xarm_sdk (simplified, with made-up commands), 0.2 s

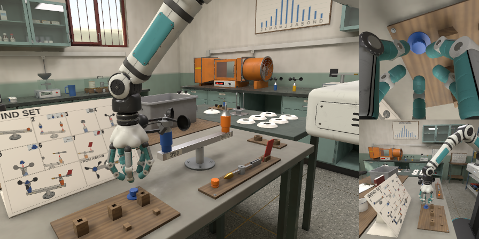R 574 345 81, 0 1 -100, -38 93 1, 42, tips 0 -32 146, 26 -9 145, 16 22 145, -16 22 145, -26 -8 145. Base. Camera -9 616 380, 77 -60 -22, -62 -79 -3
arm.set_servo_cartesian([574.2, 345.2, 81.2, 179.5, 0.3, -157.9])
arm.set_gripper_position(227)
arm.move_thumb(0.0, -32.4, 145.7)
arm.move_index(26.2, -8.5, 145.2)
arm.move_middle(16.2, 22.3, 145.2)
arm.move_ring(-16.1, 22.2, 145.4)
arm.move_little(-25.9, -8.2, 145.4)
base.move(0.0, 0.0, 0.0)

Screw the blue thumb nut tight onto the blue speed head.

arm.set_servo_cartesian([573.8, 344.6, 78.5, 179.5, 0.3, -157.9])
arm.set_gripper_position(220)
arm.move_thumb(0.0, -30.7, 146.9)
arm.move_index(25.3, -7.8, 146.4)
arm.move_middle(15.5, 21.3, 146.5)
arm.move_ring(-15.4, 21.2, 146.7)
arm.move_little(-25.1, -8.4, 146.6)
base.move(0.2, 0.0, 0.0)
